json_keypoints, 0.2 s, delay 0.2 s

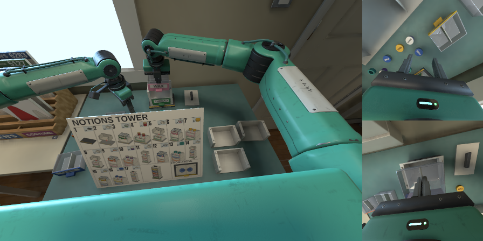R 687 48 157, 21 5 -98, 0 -100 -5, 2. L 556 192 129, -1 0 -100, 76 64 -1, 54. Base. Head -6 54. Camera 129 -6 587, 58 -6 -81, -11 -99 0
{"right": {"points": [661.2, 41.7, 273.6, 686.9, 58.9, 157.2, 686.9, 37.0, 156.0]}, "left": {"points": [557.2, 192.5, 249.3, 584.6, 215.7, 129.0, 528.3, 168.3, 129.6]}, "base": [0.0, 0.0, 0.000], "head": [-0.105, 0.944]}

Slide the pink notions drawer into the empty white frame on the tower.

{"right": {"points": [665.9, 38.5, 262.5, 691.8, 56.9, 146.3, 691.8, 36.9, 144.9]}, "left": {"points": [557.1, 192.6, 249.4, 584.4, 215.8, 129.1, 528.2, 168.4, 129.6]}, "head": [-0.104, 0.944]}
